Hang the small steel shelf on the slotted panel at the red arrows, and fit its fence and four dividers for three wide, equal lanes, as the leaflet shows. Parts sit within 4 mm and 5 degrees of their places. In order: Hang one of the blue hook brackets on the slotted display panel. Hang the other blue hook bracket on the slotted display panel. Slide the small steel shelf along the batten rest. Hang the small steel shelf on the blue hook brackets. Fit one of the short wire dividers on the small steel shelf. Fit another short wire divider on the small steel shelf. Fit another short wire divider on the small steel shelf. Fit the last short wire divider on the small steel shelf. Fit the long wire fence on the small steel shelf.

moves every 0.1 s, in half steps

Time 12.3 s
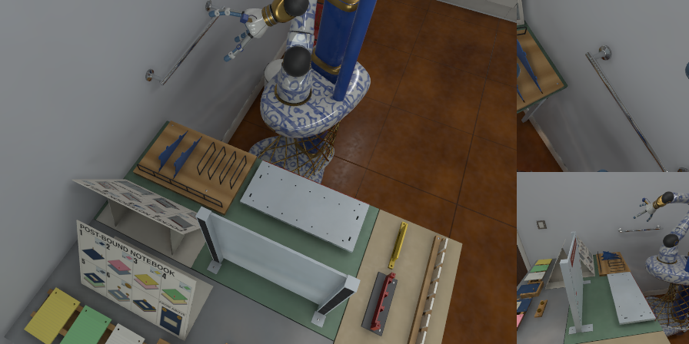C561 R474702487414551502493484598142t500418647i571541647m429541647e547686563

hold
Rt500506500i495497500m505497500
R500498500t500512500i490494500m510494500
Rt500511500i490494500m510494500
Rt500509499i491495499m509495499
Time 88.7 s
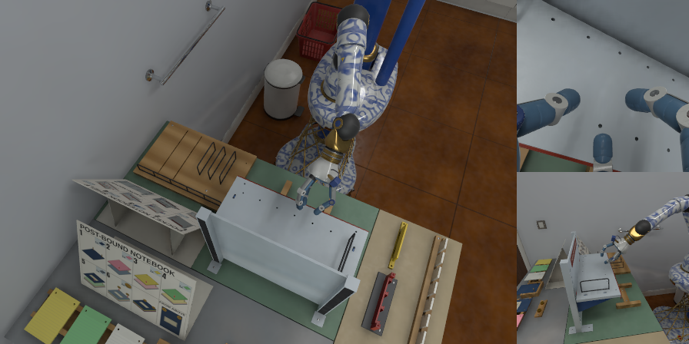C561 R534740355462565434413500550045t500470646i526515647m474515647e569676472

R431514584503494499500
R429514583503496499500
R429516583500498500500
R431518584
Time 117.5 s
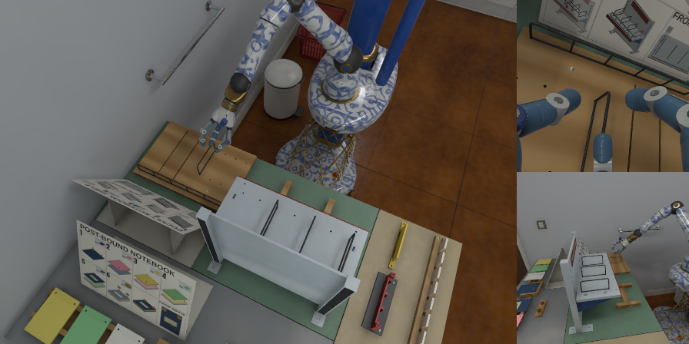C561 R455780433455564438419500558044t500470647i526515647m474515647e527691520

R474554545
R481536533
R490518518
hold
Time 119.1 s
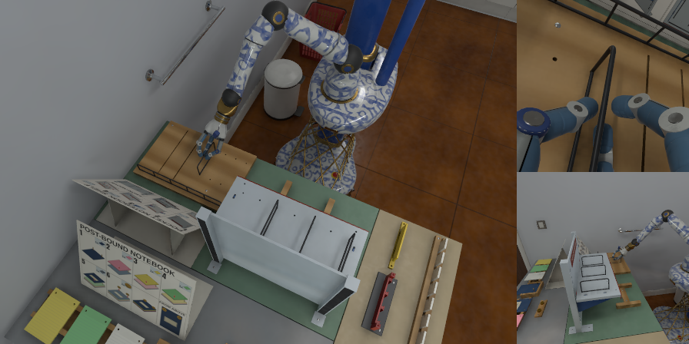C561 R447804436456564438419500558015t500487647i514508647m485509647e515705516

Rt500506500i495497500m505497500
Rt500506500i495497500m505497500
Ri495497500m505497500
Rt500503499i495497499m505497499
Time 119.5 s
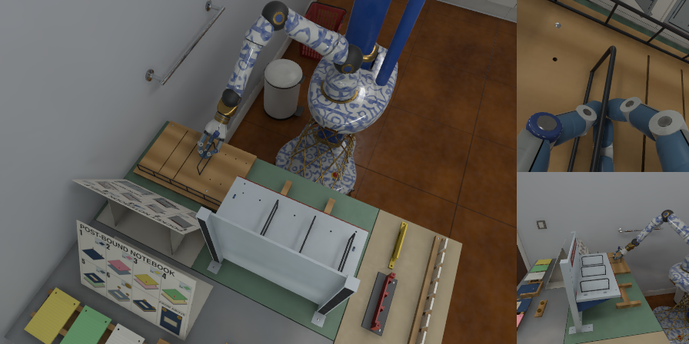C561 R447804436455564438419500558002t500494648i509505647m491506647e515705516

R500496500i495497499m505497499
R500476500t500504498i496497498m503498498
R500456500t500506497i494496496m505497497
R500448500
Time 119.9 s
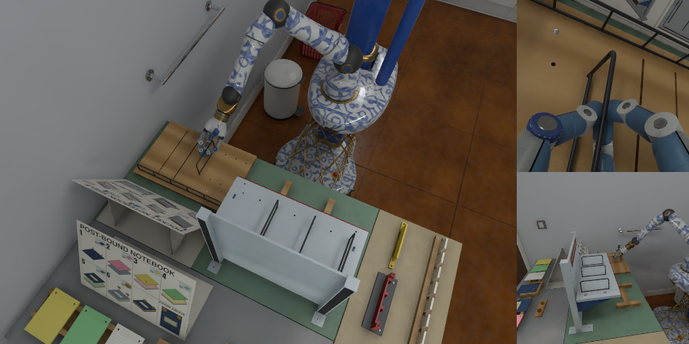C561 R447799436455564438419500558000t500494647i507504647m492505647e517703518

R500452500t500509496i491495495m509495495
R500470500t500511495i489493493m512493493
Rt500512494i488492492m513492492
Rt500512493i487491491m514491491
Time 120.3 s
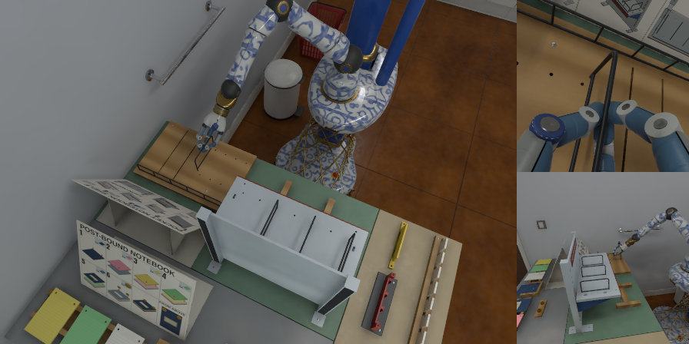C561 R447792436455565438419500558000t500496647i505504646m493505647e518702522

hold
R502498501
R503496499
R506490496
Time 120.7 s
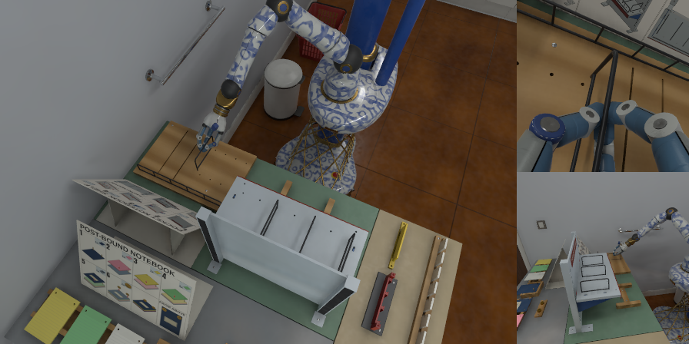C561 R447792436455564438419500558000t500497647i505504646m493505647e518701522

R517476492
R524460489
R533444484
R541432481503500499500
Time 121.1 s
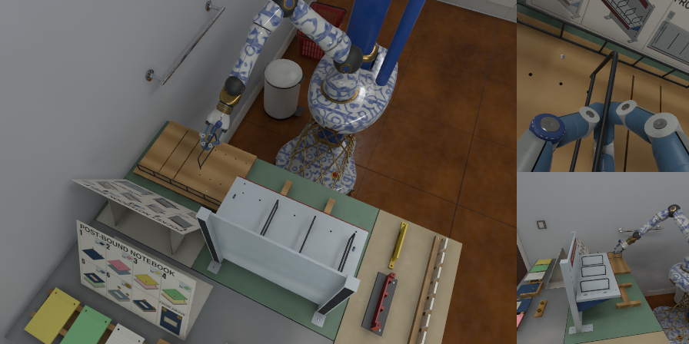C561 R452784434455564438419500558000t500497647i505504646m493505647e524694521

R548420475
R551414472
R553412473501498498500
R555410474e546468520
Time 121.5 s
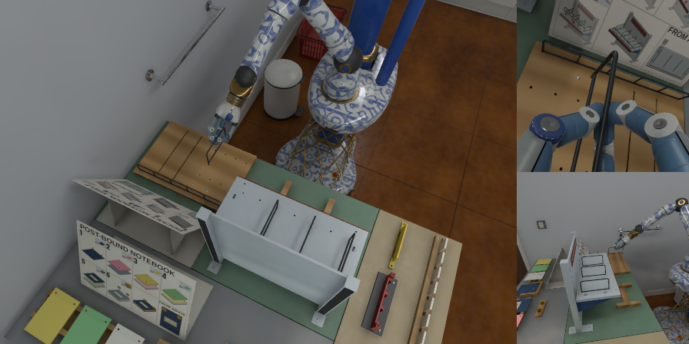C561 R463766428456566439419499558000t500496647i505504646m493505647e535683521

R553410473501500498500e546470515
R553412468503500499500e543472507
R551416459
R544424449
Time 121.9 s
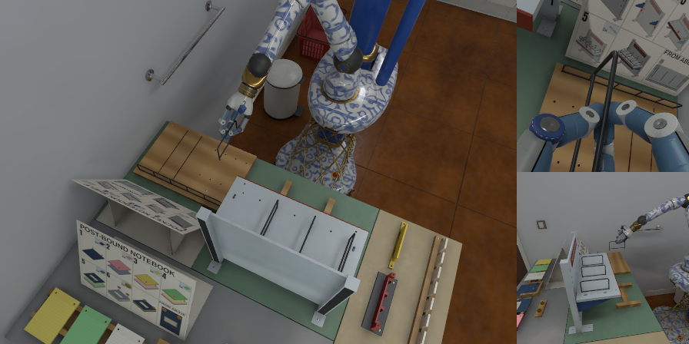C561 R475747421456567440419499558000t500496647i505504646m493505647e545677522

R535440434501500498500
R526456420
R517474405
R509488397e473516427
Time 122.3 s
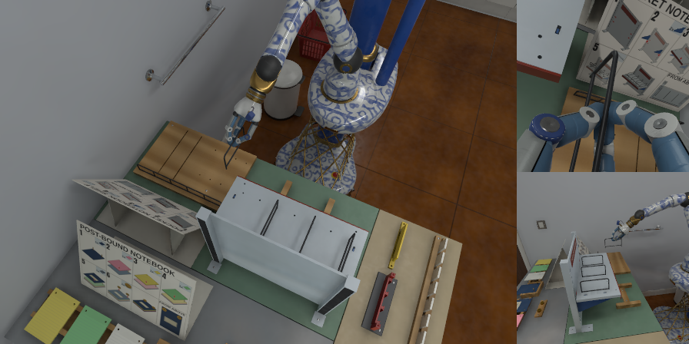C561 R481738405457568440419499558000t500496647i505504646m493505647e546675511

R502498394
R498504394
R498506393
R499506395
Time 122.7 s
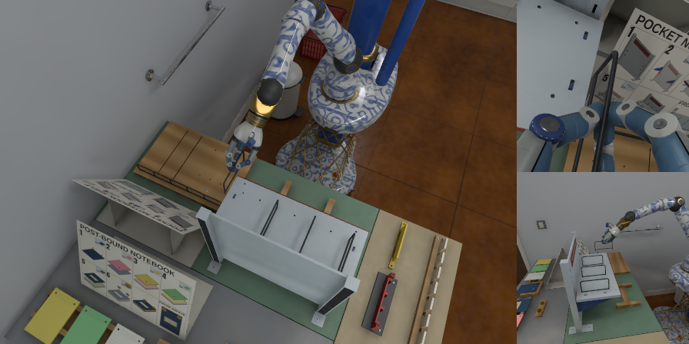C561 R481738382457568441419500558000t500496647i505504646m493505647e539682493

R497504405e475546422
R497504416
R498504434
R500504450499498502500
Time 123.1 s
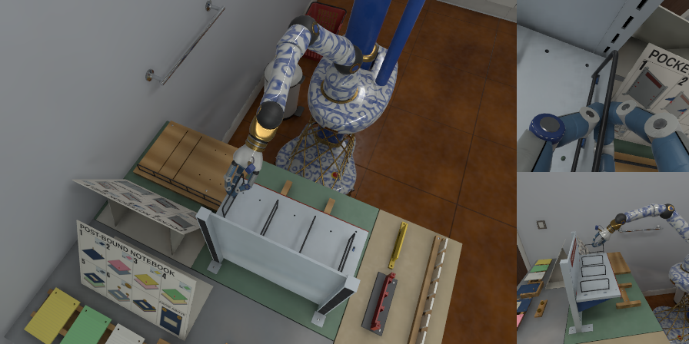C561 R481739365457568441419500558000t500496647i505504646m493505647e535692477

R498500469
R498500484
hold
R498500499
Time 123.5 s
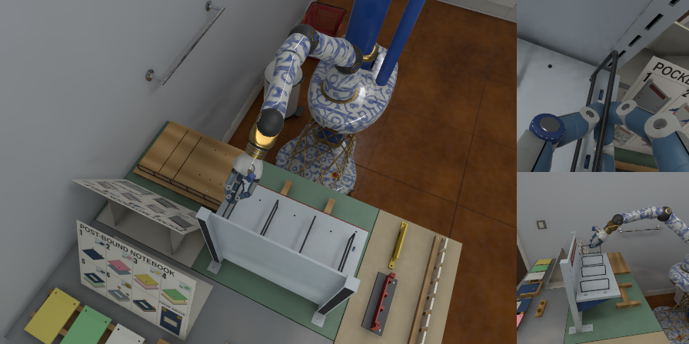C561 R481739359457568440418499558000t500496647i505504646m493505647e535695473

hold
hold
hold
R499500502
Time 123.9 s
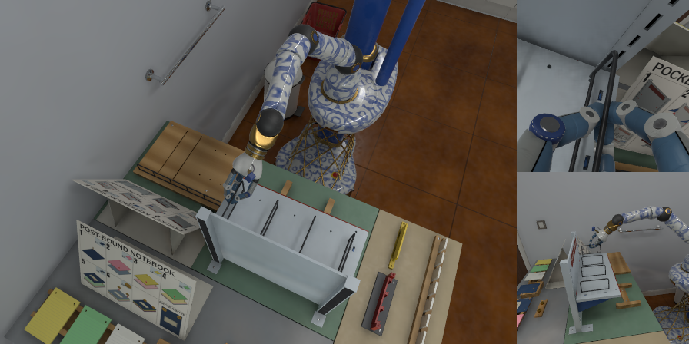C561 R481739359457568440418499558000t500496647i505504646m493505647e534695473

R499504502
R498506499
R498506499
R497506501
